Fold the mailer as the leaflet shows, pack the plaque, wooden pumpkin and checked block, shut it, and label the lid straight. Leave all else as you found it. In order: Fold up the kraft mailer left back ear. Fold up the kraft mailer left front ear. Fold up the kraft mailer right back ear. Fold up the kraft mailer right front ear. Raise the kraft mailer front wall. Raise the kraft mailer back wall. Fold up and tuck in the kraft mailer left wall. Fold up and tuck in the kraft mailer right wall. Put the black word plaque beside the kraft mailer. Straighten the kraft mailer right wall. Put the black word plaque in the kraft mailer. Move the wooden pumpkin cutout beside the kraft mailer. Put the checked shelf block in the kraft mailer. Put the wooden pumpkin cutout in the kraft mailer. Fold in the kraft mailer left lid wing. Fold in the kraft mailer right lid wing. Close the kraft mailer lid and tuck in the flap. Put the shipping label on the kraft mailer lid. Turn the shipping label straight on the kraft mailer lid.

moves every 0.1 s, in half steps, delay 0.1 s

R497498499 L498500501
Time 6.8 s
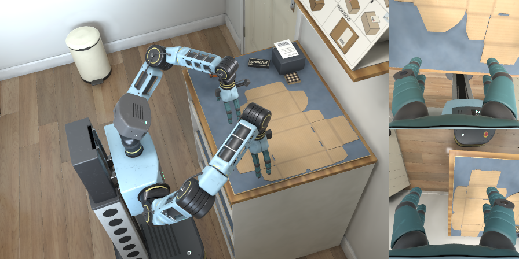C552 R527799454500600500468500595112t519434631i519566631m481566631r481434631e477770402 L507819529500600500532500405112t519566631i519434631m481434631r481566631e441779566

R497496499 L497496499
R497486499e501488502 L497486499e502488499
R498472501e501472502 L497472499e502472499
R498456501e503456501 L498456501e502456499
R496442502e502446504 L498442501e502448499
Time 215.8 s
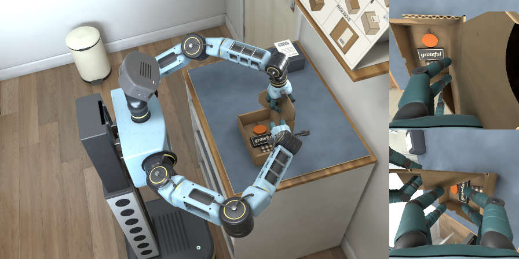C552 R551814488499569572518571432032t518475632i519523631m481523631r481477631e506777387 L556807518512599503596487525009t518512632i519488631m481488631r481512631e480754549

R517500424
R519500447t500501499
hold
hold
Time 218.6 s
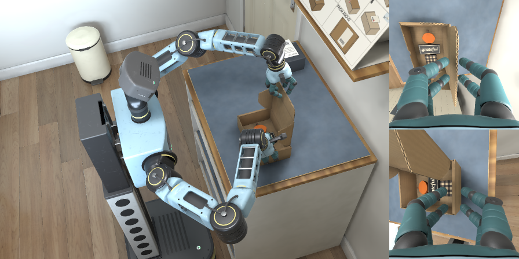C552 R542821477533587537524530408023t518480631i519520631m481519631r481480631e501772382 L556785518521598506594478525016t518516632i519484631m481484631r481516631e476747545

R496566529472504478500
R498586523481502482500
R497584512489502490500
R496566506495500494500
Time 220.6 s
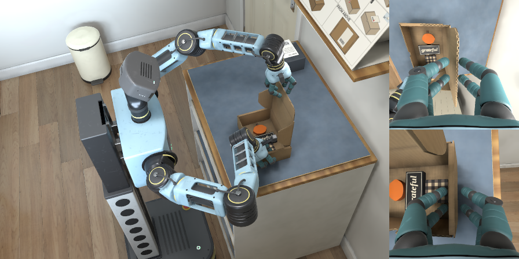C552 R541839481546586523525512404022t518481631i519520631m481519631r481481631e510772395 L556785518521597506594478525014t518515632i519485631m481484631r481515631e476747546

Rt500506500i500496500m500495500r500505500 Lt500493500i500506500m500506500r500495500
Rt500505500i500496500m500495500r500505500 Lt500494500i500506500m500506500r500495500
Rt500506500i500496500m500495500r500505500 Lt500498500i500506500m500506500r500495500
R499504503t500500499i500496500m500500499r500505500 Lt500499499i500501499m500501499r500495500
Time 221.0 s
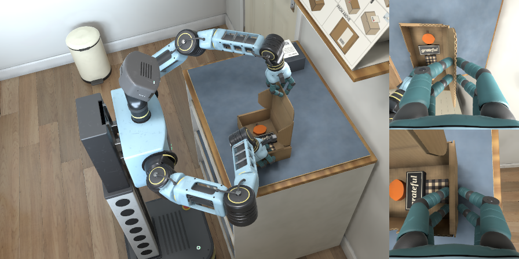C552 R541839481546586523525512404011t518487632i519515631m481513631r481487631e510772395 L556785518521597506594478525000t518507632i519491632m481491632r481509631e476747546

R501508502i500496500m500500499r500505500 L496500502500500496500t500489494i500514493m500513493r500488494
R501510502i500496500r500501500 L488502499506500475500t500480490i500525485m500524486r500477486
R501510502t500506498i500495498m500492497r500506497 L479502497511500453500t500476485i500533477m500532478r500470478
R499508503t500515494i500483491m500480491r500518490 L466506494518500434500t500477486r500471480e411416555
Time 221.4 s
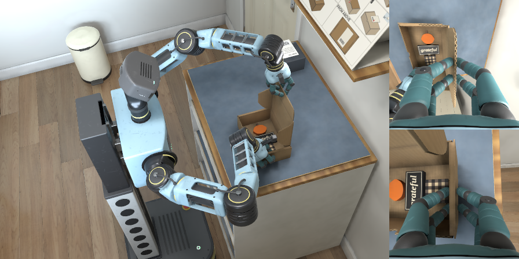C552 R542840481546586523525512404008t518487631i519511631m481514631r481490632e510772396 L556785518525597507593474525000t518506631i519492631m481492631r481507631e474745548

R499508503t500521490i500473483m500470484r500529482 L462516494519500423500i500532478m500531479e403418538
Rt500522489i500471482m500469482r500530481 L462526494519500418500i500531479m500530480e417436521
L467536495518502421500e444460508
L479546497518502425500e478486499
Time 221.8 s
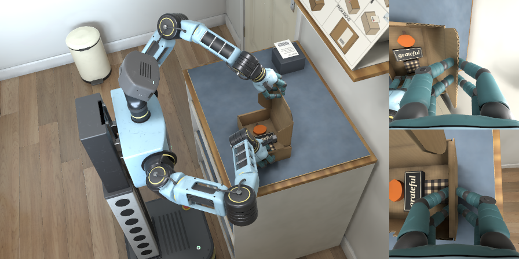C552 R542840482546586523525512404003t518490630i519509630m481511630r481492630e510772396 L552786517560578517575437520000t518507631i519494630m481494630r481507631e460732555

L496556502517502433500i500528482m500527483r500469479e515510495
L514562507515502438500i500529480m500529481e545530488
L528564509513502443500e560542477
L535564510512502450500t500477487i500531479m500530480r500471481e565548465
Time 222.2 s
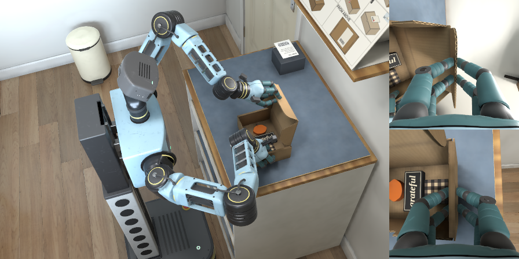C552 R542840482546586523526512404003t519490630i519509630m481511630r481492630e511773396 L551792517586546523545411511000t518506631i519494630m481494630r481507630e459732555

L538564511509502458500e566552461
L538562511507500464500
L534560511508500465500i500532478m500531478
R498506501501500502500 L530556508507500468500
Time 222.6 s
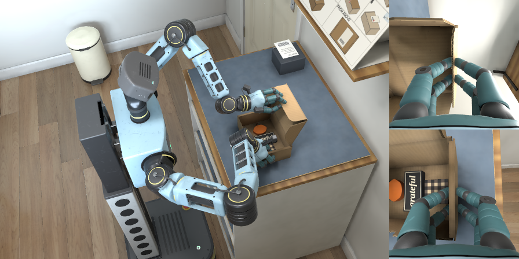C552 R542840482546586523526512404003t519490630i519509630m481511630r481492630e510773396 L557801518594522525521402505000t518506631i519493631m481493631r481506630e469739550

L525548506t500479488i500533476m500533476r500473482
L518538505m500532477r500473483e532544494
L511526504e520528504
hold
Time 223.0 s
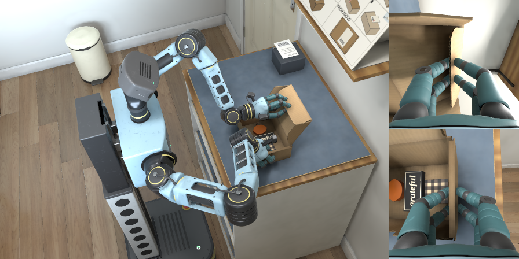C552 R542840482546586523526512404003t519490630i519509630m481511630r481492630e510773396 L562808520596507525507400502000t518505630i519493631m481492631r481505630e476747546

hold
Lt500480489i500533476r500475484
hold
hold
L488494497498500510500t500488495i500522488m500522488r500484492
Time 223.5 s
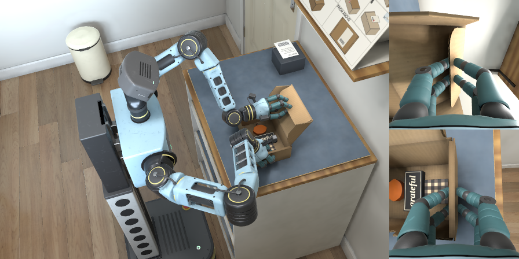C552 R542840482546586523526512404003t519490630i519509630m481511630r481492630e510773396 L562809520597506525506400502000t518505630i519492632m481492631r481505629e477749546

L478480495495500518500t500498499i500504498m500504498r500497499
L468464493494500525500t500502500i500498500m500498500r500502500
L464454493492500530500t500504500i500497499m500497499r500504500
L464448493491500533500t500508500i500493499m500493499r500508500
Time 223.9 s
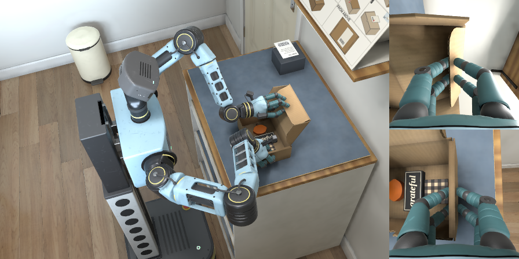C552 R542840482546586523526512404003t519490630i519509630m481511630r481492630e510773396 L559806519596515525515401504001t518507630i519490632m481490632r481507630e474745548

L464446493492498535500t500519500i500480498m500480498r500523500e444450532
L464448493492498535500t500535499i500471499m500471499r500539499e447456529
L465452492492500535500t500532500i500471500m500471500r500537499e453464526
L470462492492500530500t500520500r500521500
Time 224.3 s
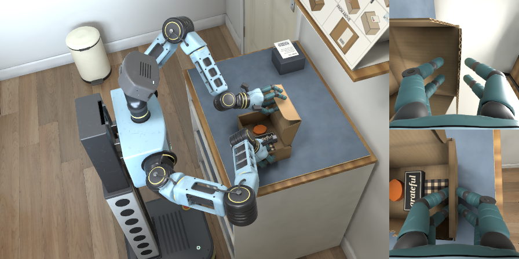C552 R542840482546586523526512404003t519490630i519509630m481511630r481492630e510773396 L553798518591534524533406509048t518533631i519469631m481469631r481534631e466737554

L474470492492500526500r500506501
L465474490494500520500
L450474488495500518500
L438472485494500520500r500499500
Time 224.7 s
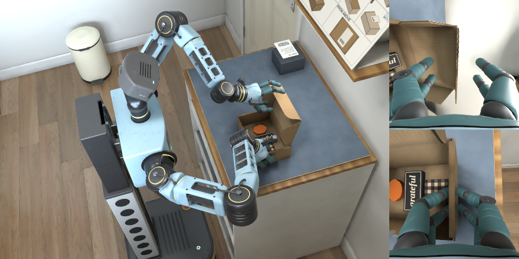C552 R542840482546586523526512404003t519490630i519509630m481511630r481492630e510773396 L548793516585548522546412512075t518546631i519455631m481455631r481546631e460733558

L438474485493500528500
L469484490492500535500
L508496498491500542500e517516512
Rt500520489i500471481 L537504505490500544500e537528505
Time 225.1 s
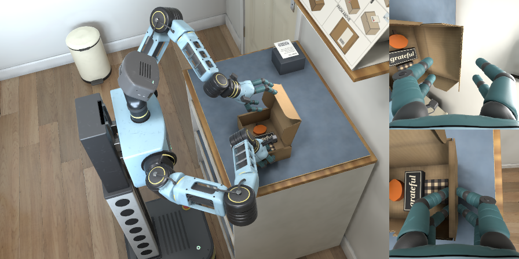C552 R542840482546586523526512404003t519490630i519509630m481511630r481492630e510773396 L540790514577561520559421515075t518546631i519455631m481455631r481545631e456731561

L551508505488500545500
L554508506487500543500
L554510506487500543500
L554510506487500543500
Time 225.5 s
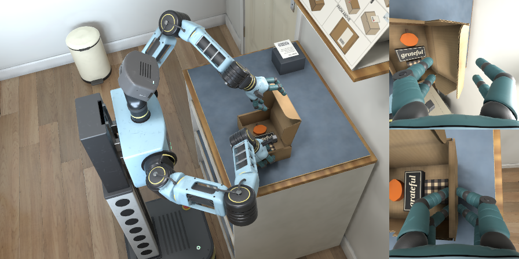C552 R542841482546586523526512404003t519490630i519509630m481511630r481492630e510773396 L548791514559579516577439520075t518546631i519455631m481455631r481545631e462736561

L552512507487502543500
L539518504487502543500
L521526502489500543500
L502536499489500543500
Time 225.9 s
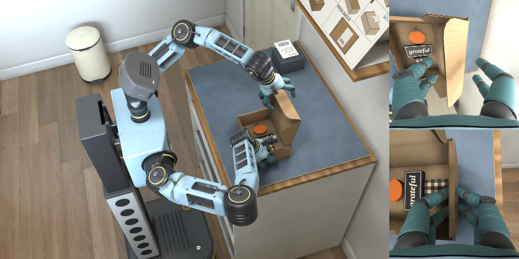C552 R542841482546586523526512404003t519490630i519509630m481511630r481492630e510773396 L555794515537592510589462524075t518546631i519455631m481455631r481545631e473745557

L485540496489500543500
L453536489488500541500
L425526482489500538500
L416516481491500533500
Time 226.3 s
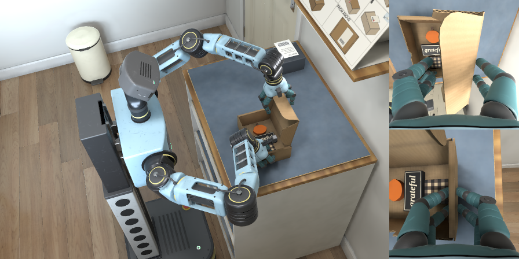C552 R542841482546586523526512404003t519490630i519509630m481511630r481492630e510772396 L552800514514599503596486525075t518546631i519455631m481455631r481546631e479752552

L429508484494500525500
L454504491497500517500
Lt500499501
hold
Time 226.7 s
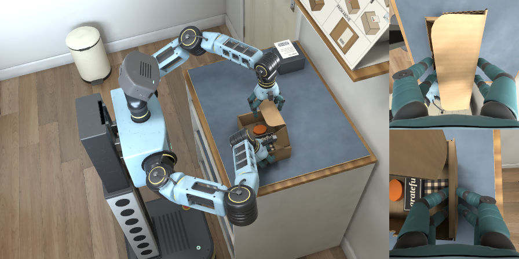C552 R542841482546586523526512404003t519490630i519509630m481511630r481492630e510773396 L541802511501600500597499526076t518546631i519455631m481455631r481546631e478752555

hold
L496500502
Li500501500m500501500r500497501
R498502501t500510496i500484492m500484493r500516492 Lt500496500i500506500m500507500r500492501
R498494501t500501500i500501500m500501500r500501500 Lt500494500i500509500m500509500r500489500
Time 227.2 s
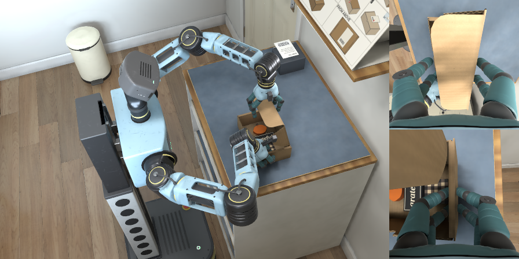C552 R542841482546586523526512404003t519490630i519509630m481511630r481492630e510773396 L540802511500600500597500526075t518546632i519455631m481455631r481546631e478752555

R498490501t500498500i500502500m500502500r500498500 Lm500508500
R498490501t500496500i500504500m500504500r500496500 Lt500496500m500505500
R493474499t500489500i500510500m500510500r500488500
R481442493t500485500i500515500m500514500r500484500e484474485 Li500502500m500501500r500496500
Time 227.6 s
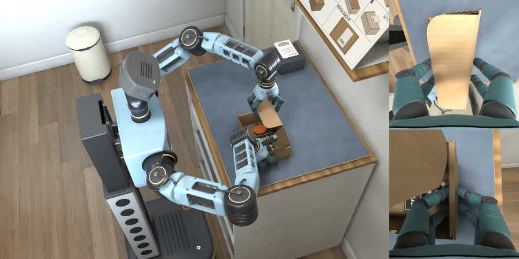C552 R542840482545586523526512404009t518487631i519512630m481515631r481489631e510772396 L541802511500600500597500526064t518541632i519461631m481462631r481540631e478752555

R472418482501500502500t500489500i500512500m500510500r500487500e472468469 Lt500499500i500501500r500497500
R469406466502500504500t500495500i500507500m500505500e460472452 Li500500499m500500499r500498500
R476414443502500508500r500497500e450486439 Lt500500499i500499500m500499500
R487434420499498512500 Lr500499500
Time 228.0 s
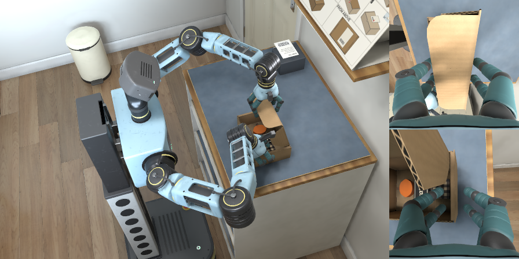C552 R539829479545586524525513404035t518474631i519525630m481526631r481475631e506768391 L540802511500600500597500526064t518541632i519461631m481461631r481540631e478752555

R495450403496498515500 L488502497497500508500
R501462392496498515500 L468508493492500521500
R500468396496498515500 L458516491491500533500
R500474410495498513500 L461526492489500538500t500500501
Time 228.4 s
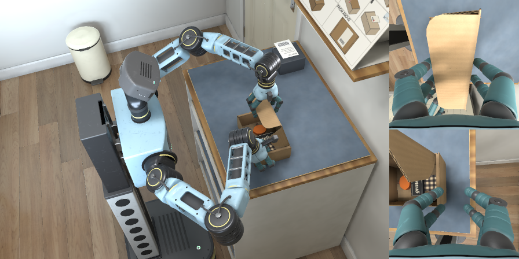C552 R538820465539589523525514404036t518474631i519526630m481526631r481474631e496770378 L539802510496600499597504526065t518541631i519460631m481460631r481541631e478753555

R500480434496498511500 L475536494490500535500
L493546499493500528500i500501500m500502500
L509554505496500520500t500498500
L517560508m500507500
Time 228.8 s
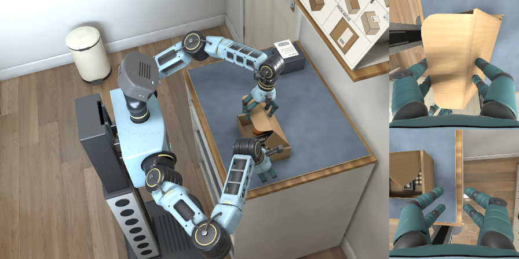C552 R537816453533592523526514404036t518474631i519526630m481526631r481474631e489775371 L534805509479598494594522525075t518544631i519453631m481453631r481543631e481758553

R504502500 L521560508
L521552508500500504500
L514544507501500497500t500493500i500513500m500513500r500491500
L506538504503500492500t500491500i500515500m500515500r500488500
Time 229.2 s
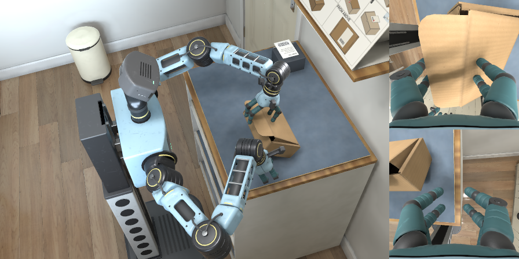C552 R538816452532592522525514404036t518474631i519526630m481526631r481474631e488775371 L537814510475597493593526525081t518547631i519450631m481450631r481547631e484763551

L499540503503500483500i500516500m500516500r500487500e495492522
L495546503506500475500i500514501m500514501r500489501
L494548501506500475500t500494501i500514501m500514501r500491501
Lt500495501i500513501m500513501r500493501
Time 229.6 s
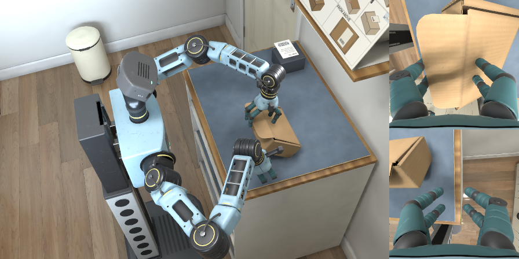C552 R537816452533592522525514404036t518474631i519526630m481526631r481474631e488775371 L537817510486599496596515525080t518545630i519449630m481449630r481545630e482761555

L502536504t500496501i500513501
Lm500513501r500495501
Lt500497501i500513501m500513501
Li500513501
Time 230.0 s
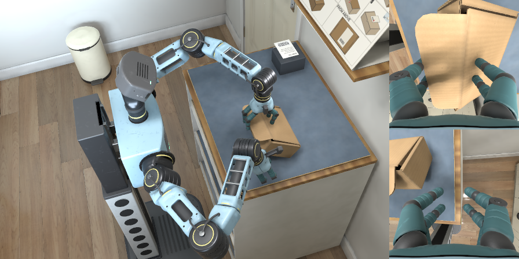C552 R537816452533592522525514404036t518474631i519526630m481526631r481474631e488775371 L536818509495600498597505525080t519544630i519448630m481448630r481544630e480758558

Lm500513501
Li500513501r500496501
R509504505
R513504505 Lt500498501
R516506506
R515506504 Li500513501
hold
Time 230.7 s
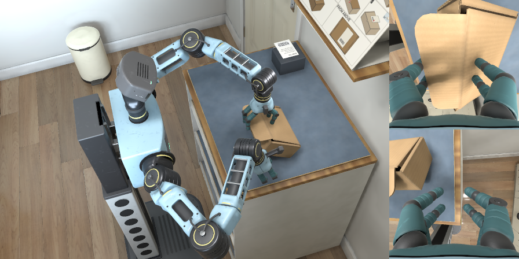C552 R537816452533592522525514404036t518474631i519526630m481526631r481474631e489775371 L536818509496600498597505525081t519544630i519447630m481447630r481543630e480758558

hold
hold
L518524505497498512500m500513501
L528522507495496518500
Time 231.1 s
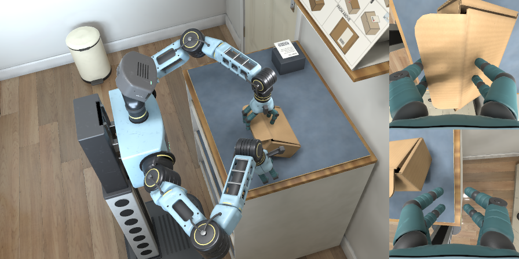C552 R538816452533592522525514404036t518474631i519526630m481526631r481474631e489775372 L536818509496600498597505525081t518544630i519447630m481447630r481543630e480758558

L536518506495494522500
L540518506493494523500
L539518504493492523500
L537520503
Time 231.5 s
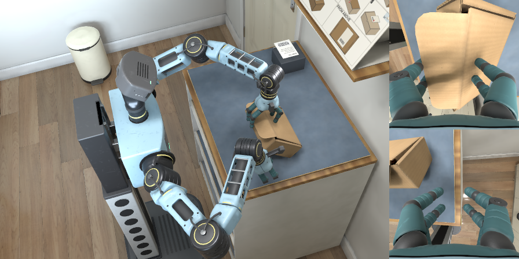C552 R538816452533592522525514404036t518474631i519526630m481526631r481474631e489775372 L540817510489599496595512527080t518544630i519447630m481447629r481542630e483761554

L522534499500494504500
L506546495504494489500
L498550492504496489500
L499546494
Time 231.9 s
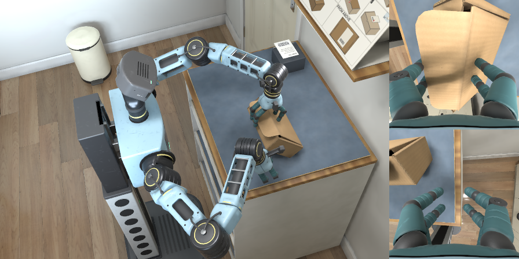C552 R538816452533592522525514404036t518474631i519526630m481526631r481474631e489775372 L543817511492600497595509529079t518543630i519448630m481447629r481541629e484762551

hold
hold
hold
hold
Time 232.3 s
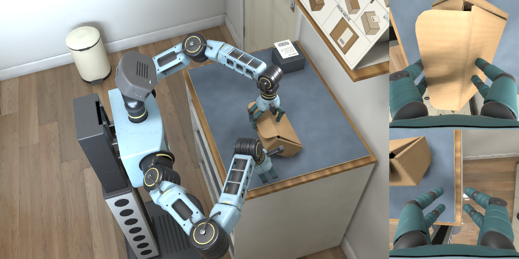C552 R538816452533592522525514404036t518474631i519526630m481526631r481474631e489775372 L542817510496600498595505529080t519544630i519448630m481447629r481542629e482760554

hold
L519532498497494517500
L529526500495490522500
L538522500493488528500
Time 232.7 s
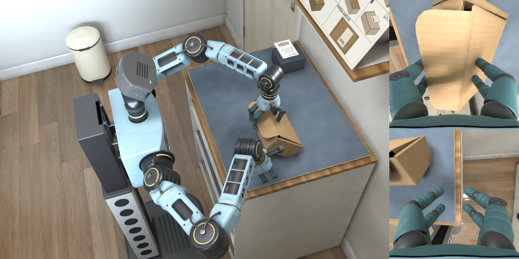C552 R538816452533592522525514404036t518474631i519526630m481526631r481474631e489775372 L543817510495600497595506530080t519544630i519448630m481447629r481542629e482760553

L535522499493486528500
L518534496497488512500
L501546493502492495500
L492546493504496489500
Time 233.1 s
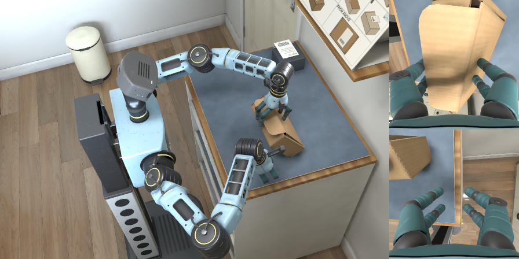C552 R539816452533592522525514404036t518474631i519526630m481526631r481474631e489775372 L547816511488599495593513535080t519548630i519451630m481447629r481544630e485766545

L490542493
hold
hold
hold
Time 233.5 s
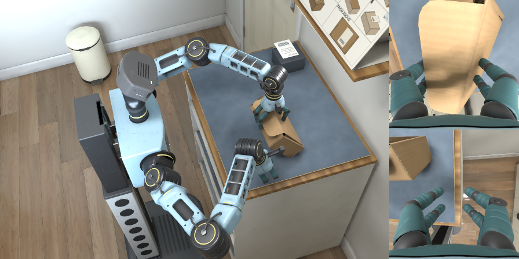C552 R538816452533592522525514404036t518474631i519526630m481526631r481474631e489775372 L546818510497600498593504536080t519550630i519453630m481448629r481546630e484762550

hold
R505506506507498506500t500511500i500489500m500489500r500511500 L498522501498500505500
R506510513514496511500 L496512500498500501500
R507514519524494518500t500512500i500489500m500489500r500511500 L491508500499500498500
R506516523531492523500t500502499i500497499m500496499r500504499 L486508498500500496500
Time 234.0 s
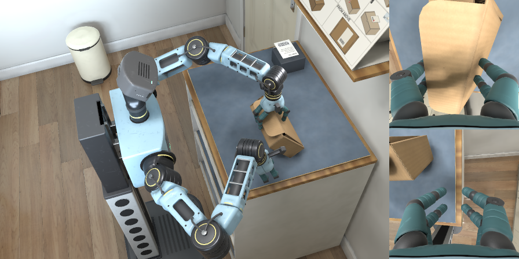C552 R539817453531592525526517405021t518482631i519519631m481519631r481481631e489775371 L546818510499600499594502535080t519550630i519454630m481450630r481547630e483761552

R505516526534492526500t500509497i500487496m500486495r500514495 L479508497501500493500
R503516525537490527500t500502499i500498499m500497499r500503499 L469510495501498488500
R501516526536490525500t500508498i500489496m500489496r500511496 L464512493503498483500e476466529
R502518528536490525500t500498502i500502503m500503503r500497503 L458514491504498480500
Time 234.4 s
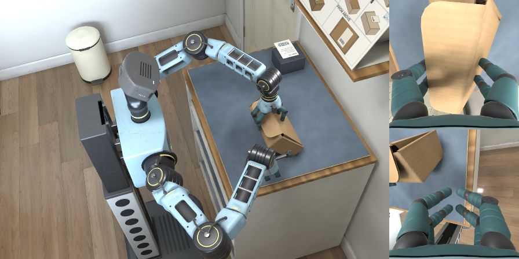C552 R540820457516589542526537411004t518490629i519510629m481509628r481491628e489778371 L544818510505600500594495535078t519550630i519456630m481452630r481547630e481757556

R504518527536492525500t500502499i500496499m500496499r500504499 L454516491504500476500t500490501i500505501m500510501r500491501
R504520527537492527500t500496502i500506503m500505503r500495503 L452518491504500476500t500489501i500506501r500489501
R504520527537492527500i500503502 L450520492505500473500i500507501m500511501
R504520527536490525500m500504502 L450522492505500473500t500488501i500508500m500512501r500488501
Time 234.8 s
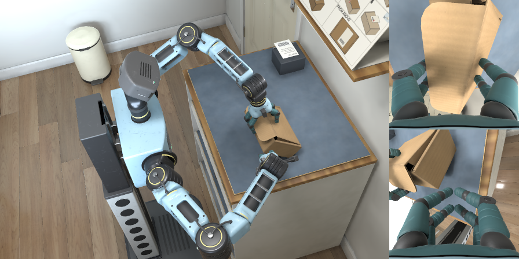C552 R540822462500580559524558422002t518490629i519508629m481508629r481492629e490780371 L538820508519598504592481535078t519550630i519456631m481452630r481547630e475750560

R504520527536490525500t500499501 L452526491503500474500i500509500r500487501
R504518527535492523500e524512518 L455528492502500477500t500487501m500513501
R502516523529494520500 L460528494503500479500
R502510519522496514500 L465526496503500483500
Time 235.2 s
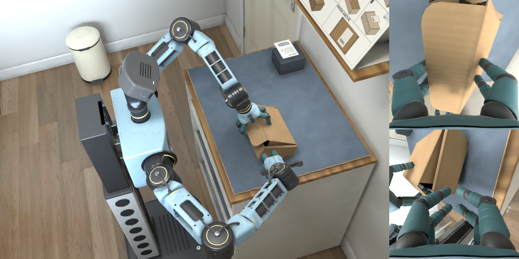C552 R540825466486566574518575436008t518488631i519512631m481512631r481488631e493783373 L532823506536593507587464533078t518550630i519457631m481453631r481547631e470744560

R501506511 L470524496502500486500r500486500e488480479
L475520498500498491500m500513500
L483516501500498496500i500509500
hold
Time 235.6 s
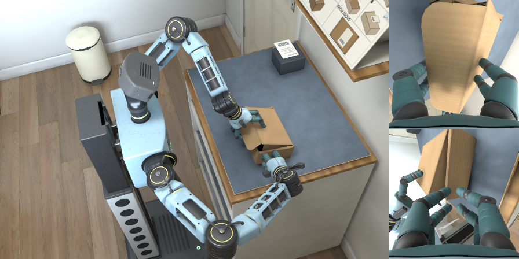C552 R541827468480558579514582444008t518488631i519512631m481512631r481488631e495784375 L527826505546588510582453532078t518550630i519457631m481453631r481547631e467740557

hold
hold
hold
hold
hold
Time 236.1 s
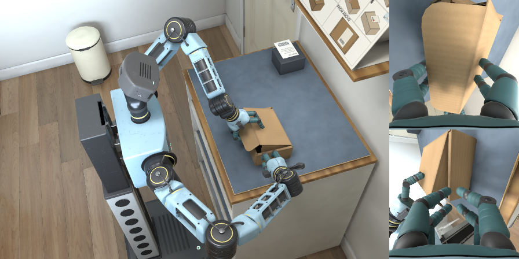C552 R541827468480557579514582444008t518488631i519512631m481512631r481488631e495784375 L526827505548587511581451532078t518550630i519457631m481453631r481547631e467739556

R496498502
R492498502
R490496502
R490498502
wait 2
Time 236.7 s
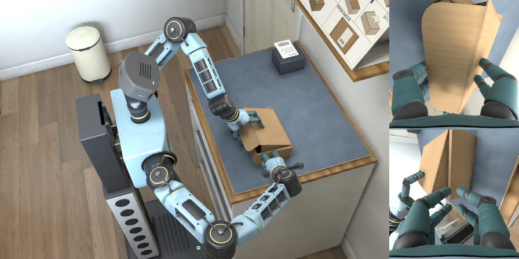C552 R540826468480557579514582444008t518488631i519512631m481512631r481488631e494784374 L526827505548587511581451532078t518550630i519457631m481453631r481547631e467739556

hold
R496506520
R493514536501498502500
R491526548
